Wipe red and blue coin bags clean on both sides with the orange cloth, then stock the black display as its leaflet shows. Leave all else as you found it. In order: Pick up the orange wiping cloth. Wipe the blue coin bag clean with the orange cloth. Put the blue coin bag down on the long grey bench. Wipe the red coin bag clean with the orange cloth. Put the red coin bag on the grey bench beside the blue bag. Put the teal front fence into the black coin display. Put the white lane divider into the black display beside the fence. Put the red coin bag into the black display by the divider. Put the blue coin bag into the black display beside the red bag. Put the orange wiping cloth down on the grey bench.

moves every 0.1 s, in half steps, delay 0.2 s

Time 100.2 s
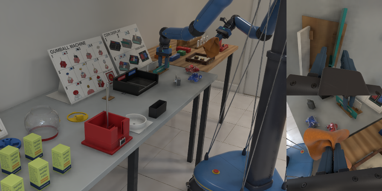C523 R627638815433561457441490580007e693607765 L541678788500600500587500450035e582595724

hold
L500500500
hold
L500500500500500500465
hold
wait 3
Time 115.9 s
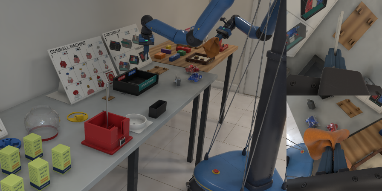C523 R627638815433561457440490580007e693607765 L509647758497595532599498513004e578606696

L472492401501442502500
L476498400501442502500
L482504399501442502500
L487514406499446503500
L491522415499450503500
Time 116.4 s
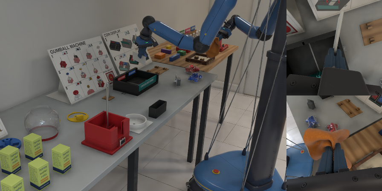C523 R627638815433561457440490580007e693607765 L502645730479594527577499564004e586611685

L496530437500462500500
L498534460500478500500
L499530481498490501500
L498518496
L500508500
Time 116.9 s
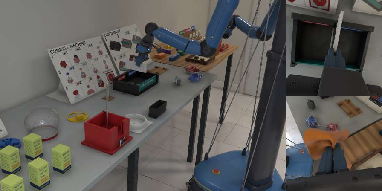C523 R627638815433561457441490580007e693607765 L500653712471594518550499587004e593613681

hold
hold
L504500498
L506502498
L506502498
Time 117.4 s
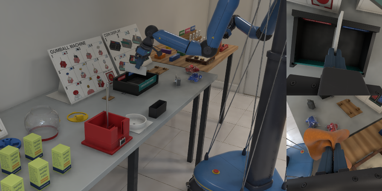C523 R627638815433561457440490580007e693607765 L500655712470594517549500587004e593613681

L503502497
hold
L502500499
hold
hold
L502500499499498498500
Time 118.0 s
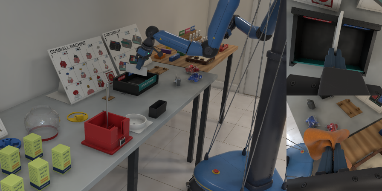C523 R627638815433561457440490580007e693607765 L501655712470594517549500587004e594614680

L504502498
L503504497
L503504497
L502506499
L501506497
L499504498
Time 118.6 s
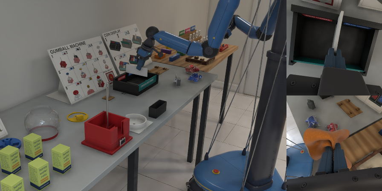C523 R627638815433561457440490580007e693607765 L501656711471594516549500587004e594614680

L499502498
L500502500
L503502503
L502502506
L502502504
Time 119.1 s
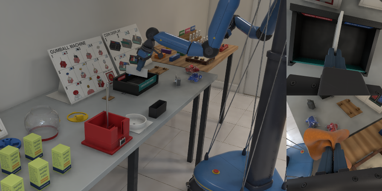C523 R627638815433561457441490580007e693607765 L502658711471594516549500587004e595614680

L498504501501502497500
L497508499
L497506499
hold
hold
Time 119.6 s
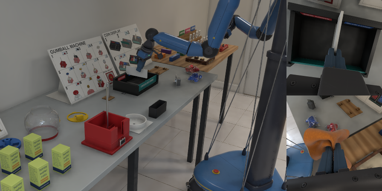C523 R627638815433561457440490580007e693607765 L501659711472595516549499587004e594614680

hold
L500500500501500502500
L498504501
L496506502
L496506502499500503500
L498508501
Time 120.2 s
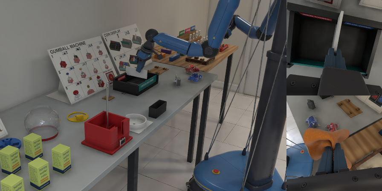C523 R627638815433561457441490580007e693607765 L501660711471594517549499587004e594614680

L500508500
hold
L499500498500502500500
L500500500500500500500
L501502502500496500500
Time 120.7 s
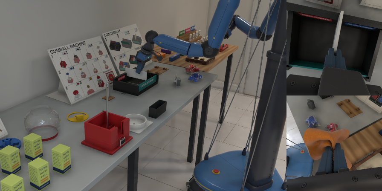C523 R627638815433561457441490580007e693607765 L501662712470594516549500587004e594614680

L502502504500494500500
L502502504
L501506502
L502510499502502499500
L501508497
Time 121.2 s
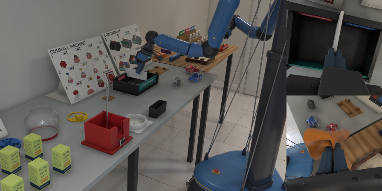C523 R627637815433561457440490580007e693607765 L501662712470594515548501588004e594614680

hold
hold
hold
L500504500
L500512500
L500520500
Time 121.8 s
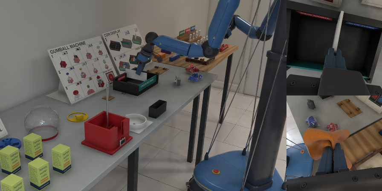C523 R627638815433561457441490580007e693607765 L501664712471594516548500587004e595614680

L500524500
L500524500
L502522499
L502514499
L500508500
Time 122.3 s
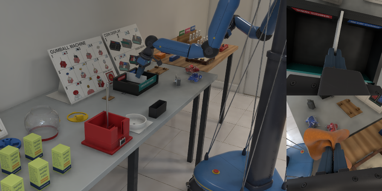C523 R627638815433561457440490580007e693607765 L501670712471594516548500587004e595614680

hold
hold
L500502500500500500531
hold
hold
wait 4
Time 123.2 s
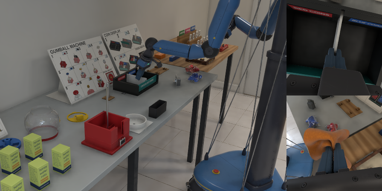C523 R627638815433561457440490580007e693607765 L501671712470594516548500587004e595614680

hold
L500498500
hold
hold
L502494499
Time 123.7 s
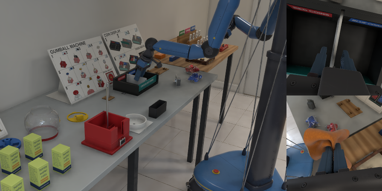C523 R627638815433561457440490580007e693607765 L501672712470594516548500587035e595614680

L500488500
L500476500
L500460500
L500448500
L499442498
